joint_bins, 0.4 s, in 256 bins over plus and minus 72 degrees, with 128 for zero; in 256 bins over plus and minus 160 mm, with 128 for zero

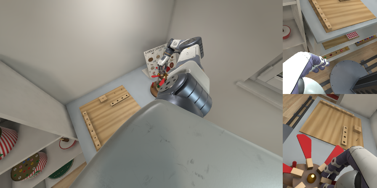R joints 33 82 -67 34 141 -93 -116, 262 -697 985, -23 8 -97, 49 87 -4, 8, tips 15 35 125, 25 56 126, 6 58 125, -10 42 56, -22 42 51. L joints -57 39 48 133 95 -92 -11, 152 333 1036, -57 -36 -74, -79 49 37, 96, tips 15 12 123, 21 -106 124, 4 -106 125, -13 -107 122, -28 -104 102. Torso joints 850. Base. Head -58 55. Camera 88 -61 1551, 30 -49 -82, -85 -53 0

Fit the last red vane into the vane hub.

129 128 128 128 125 127 127 0 127 124 129 129 131 129 128 129 128 128 128 128 128 128 128 128 128 128 128 128 128 128 255 128 128 128 128 128 128 128 128 128 128 128 128 128 128 128 128 128 128 128 128 128
